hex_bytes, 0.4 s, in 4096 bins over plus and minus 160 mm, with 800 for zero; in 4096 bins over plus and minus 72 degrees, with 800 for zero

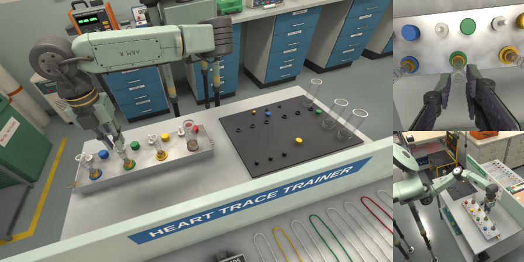R -278 358 330, 0 100 0, 99 0 16, 20. Base. Camera 521, -8 71 70, 99 11 0

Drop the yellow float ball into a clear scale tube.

88B98E751800800800CC1800800800
